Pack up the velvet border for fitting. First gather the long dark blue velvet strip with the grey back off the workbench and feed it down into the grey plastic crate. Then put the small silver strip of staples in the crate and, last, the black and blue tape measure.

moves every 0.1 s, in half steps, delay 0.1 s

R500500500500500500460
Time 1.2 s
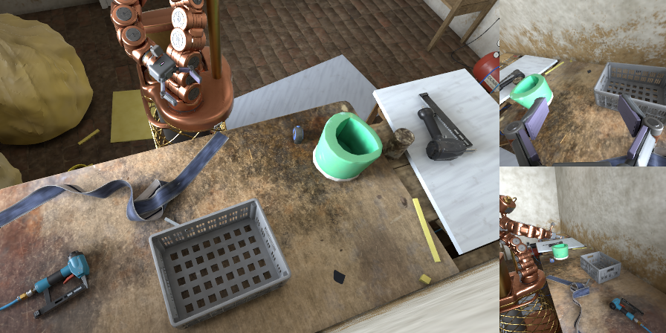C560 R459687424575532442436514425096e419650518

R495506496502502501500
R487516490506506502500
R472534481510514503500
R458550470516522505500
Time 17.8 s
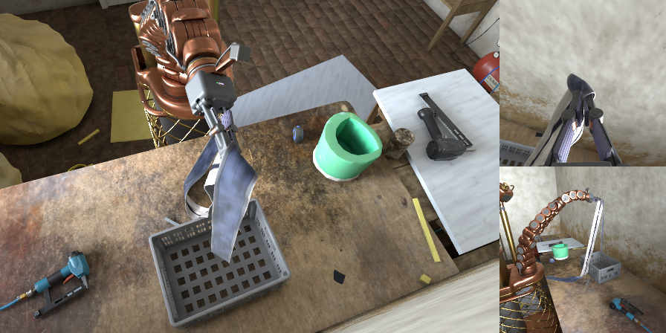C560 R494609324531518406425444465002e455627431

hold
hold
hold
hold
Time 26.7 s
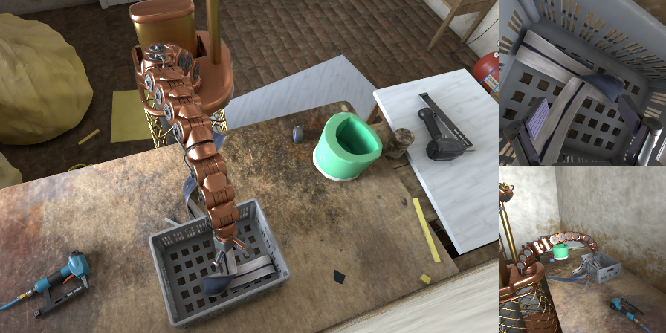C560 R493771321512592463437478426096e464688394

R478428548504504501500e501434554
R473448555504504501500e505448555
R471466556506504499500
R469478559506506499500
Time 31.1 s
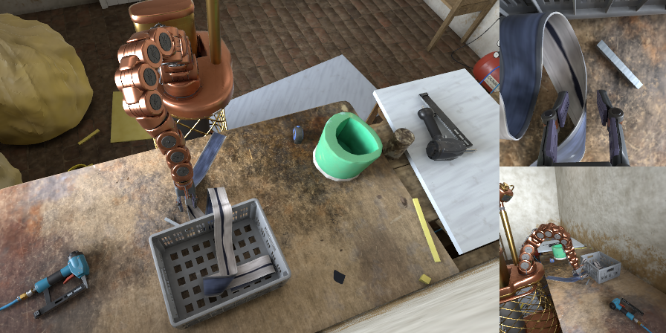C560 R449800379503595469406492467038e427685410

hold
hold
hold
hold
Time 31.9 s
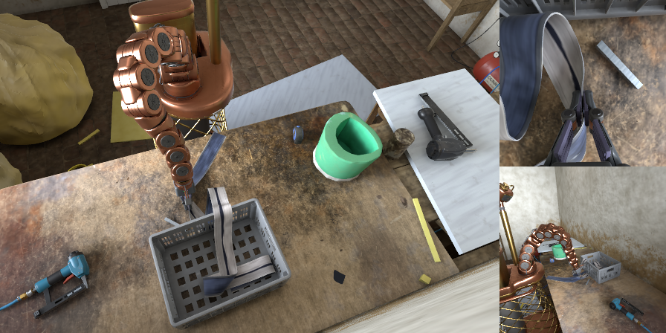C560 R449800379503595468406492467002e426685411

R501482498500498500500
R502460497497496500500
R505430496494494501500
R507412498494494501500
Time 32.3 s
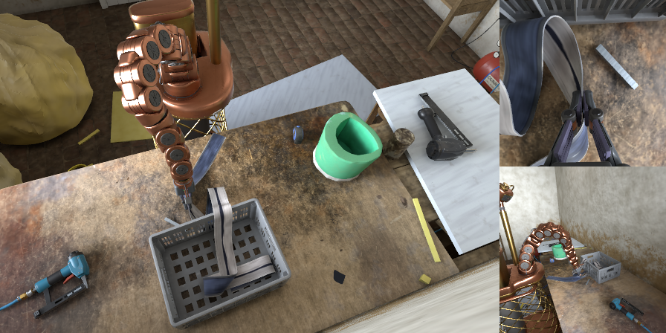C560 R449794378504594467407491465002e428677414

R505412496493494502500
R505426496496496502500
R505432496496496502500
R507436498496494499500
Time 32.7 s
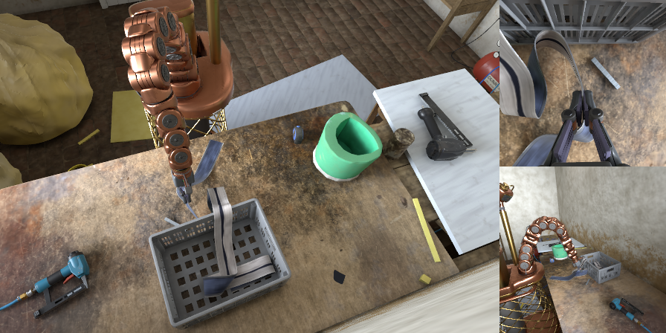C560 R450778377504593463408488462002e437664420

R504440498496494499500
R502442497496496502500e558462543
R505442496496496502500e548468542
R505428496494494501500e541462552
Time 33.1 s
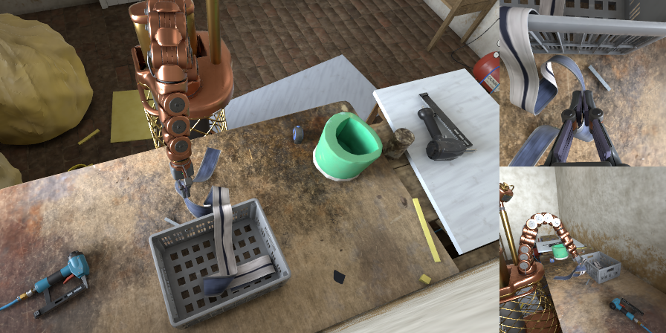C560 R452765377504591459409486460002e451654430

R506404495492492501500e547456567
R508390493492492501500e549456574
R509386492492492501500e543460572
R511384493492490501500
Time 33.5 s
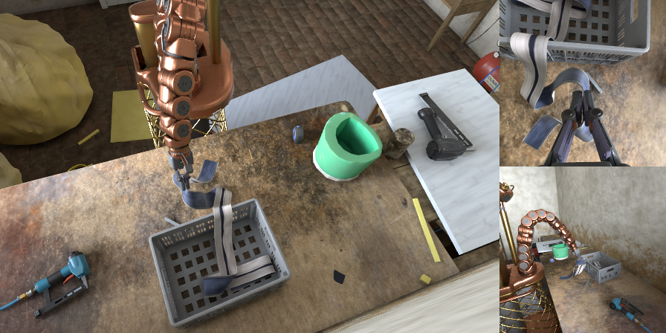C560 R453743376505589454412483456002e463643447

R513384490490490503500
R512386491490490503500
R513384490489490501500
R514384488490490500500
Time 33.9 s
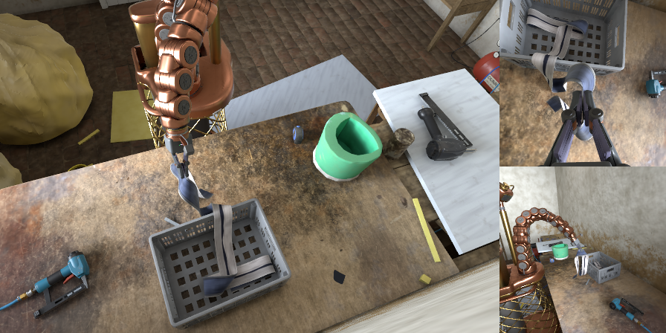C560 R455721375506586449415478452002e467638457

R514386488490492500500
R517384488489490501500
R514384488487490500500
R517384488487490500500
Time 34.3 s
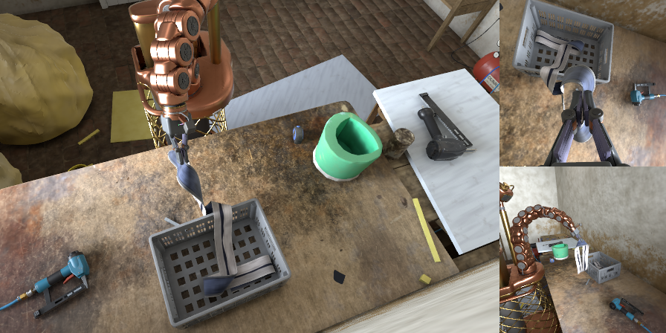C560 R459694373509582443419473449002e469629466

R517382488486490502500
R520382488486490502500
R518382486487490500500
R517384485487490500500
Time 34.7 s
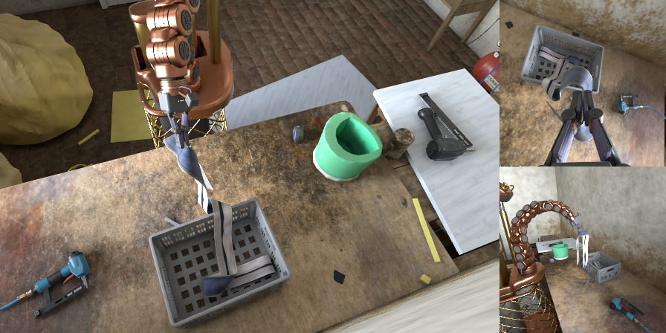C560 R462673371511577437422468447002e468623469

R518382484486488502500
R518384484486488502500
R520384478484490501500
R526394460483490499500
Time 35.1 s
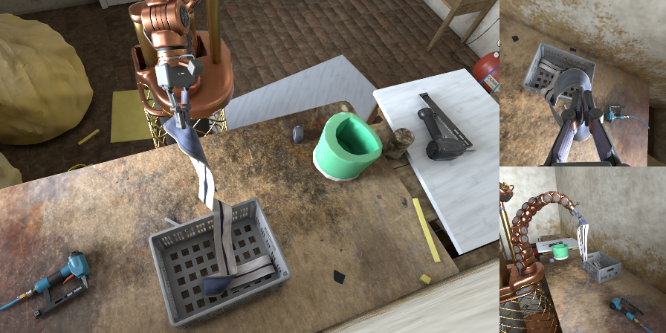C560 R466646368514572432427461444002e462615468

R532412439481490498500
R536440411481492495500
R539468398479494494500
R539492391478496493500
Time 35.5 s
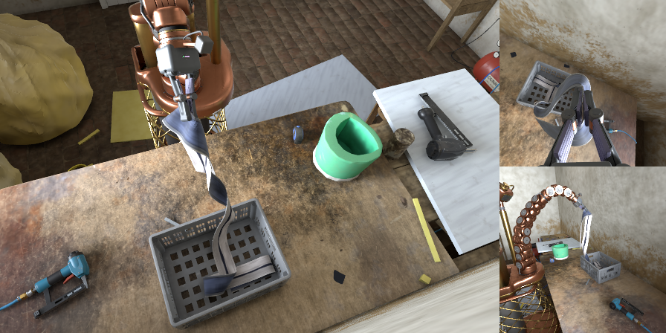C560 R472631357517565426429456445002e457614458

R537504394478496493500e483546414
R535510400479496494500
R533514402479496494500e487550419
R532514413481496492500e500540434
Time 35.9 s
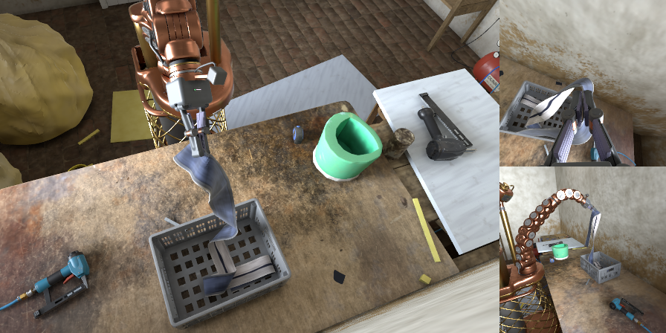C560 R481633333521554418429451450002e452626434

R526516434485498496500e510530457
R513506460490498497500
R506500482494500498500
R499496494
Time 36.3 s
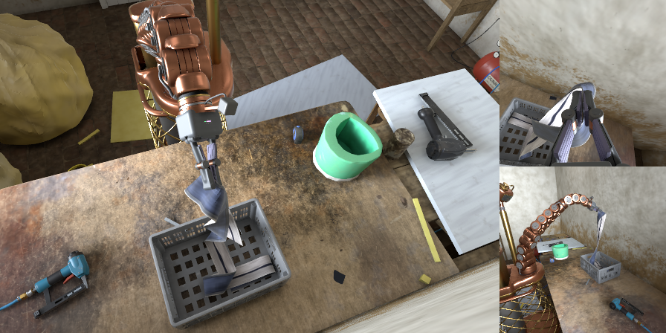C560 R486636321524547415428449452002e452630427

hold
hold
hold
hold
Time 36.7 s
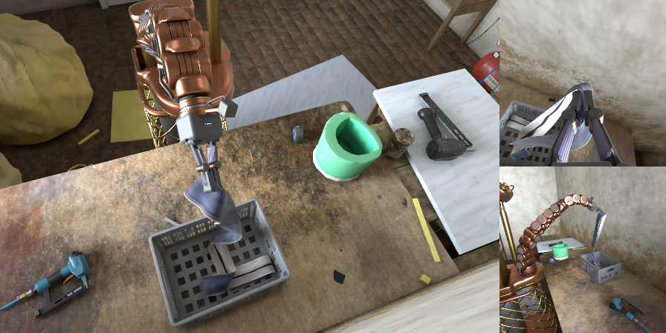C560 R486636321523546414428449453002e453631427

hold
R498498499
hold
R500498500
